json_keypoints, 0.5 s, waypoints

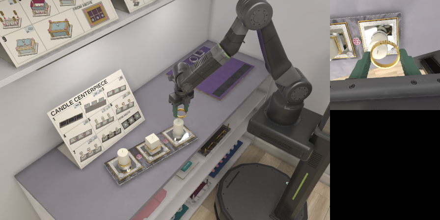R 431 313 161, 1 0 -100, -24 -97 0, 54. Base. Camera -153 1124 1107, 47 -56 -68, -77 -64 -1
{"arm": {"points": [430.7, 312.9, 281.0, 440.2, 348.3, 160.9, 422.8, 276.8, 161.0]}, "base": [0.0, 0.0, 0.000]}

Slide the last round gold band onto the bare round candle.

{"arm": {"points": [427.1, 331.6, 273.5, 435.2, 363.0, 153.5, 420.0, 300.7, 153.4]}, "base": [-0.1, -0.2, 0.000]}
